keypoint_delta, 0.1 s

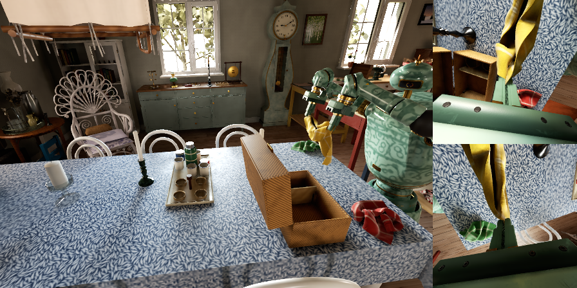R 505 375 1108, -25 97 -2, -96 -25 -10, 2. L 524 370 884, -26 97 -2, 96 26 9, 2. Base. Camera 683, -1 44 90, 100 3 0

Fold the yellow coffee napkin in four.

R482508509504501501496499500 L483508506495499501504502502 B500500500
